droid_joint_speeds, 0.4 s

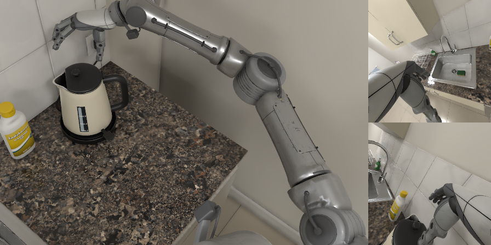R joints 39 96 -22 61 107 -52 -12, 610 -803 316, 36 6 -93, 92 -17 35, 99, tips 9 -7 134, 25 108 135, 6 109 135, -11 109 132. L joints 129 36 -70 78 -86 98 -109, 513 -94 494, 0 0 -100, -100 0 0, 104, tips 9 10 133, 25 -112 135, 6 -113 135, -11 -113 131. Torso joints 746. Camera 502 24 1087, -15 -59 -80, -99 13 9

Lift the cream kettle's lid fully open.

[0.25, -0.22, 0.25, -0.30, -0.25, -0.72, -0.63, 0.05, 0.000, 0.000, 0.000, 0.000, 0.000, 0.000, 0.000, 0.000, 0.000, 0.000, 0.000, 0.000, 0.00, 0.00, 0.00, 0.00, 0.00, 0.00, 0.00, 0.00, 0.000, 0.000, 0.000, 0.000, 0.000, 0.000, 0.000, 0.000, 0.000, 0.000, 0.000, 0.000, -0.001]
